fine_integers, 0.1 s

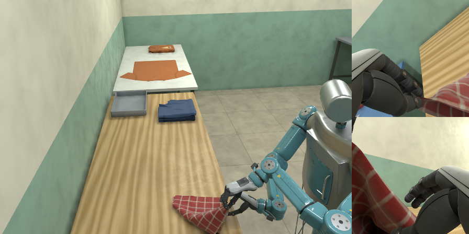R 605 85 73, 91 7 -40, 35 -63 69, 47, tips 14 16 125, 21 78 126, 4 78 126. L 628 183 182, 31 6 -95, -93 -19 -31, 0, tips 14 -40 124, 22 -53 126, 4 -52 126. Base. Camera 890 1010 1018, -7 -88 -46, -100 9 -2
60507,8511,7277,20828,10492,14074,4710,1447,1575,12469,2101,7755,12560,412,7814,12562,62761,18281,18155,-22266,18270,-2894,0,1376,-4004,12432,2239,-5267,12635,430,-5185,12587,0,0,0

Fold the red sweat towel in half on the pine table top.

60504,8499,7262,20835,10499,14062,3883,1547,2175,12469,2101,7355,12560,412,7365,12562,62765,18296,18149,-22268,18273,-2891,0,1626,-5338,11962,1965,-4116,12176,459,-4641,12305,3,5,-1
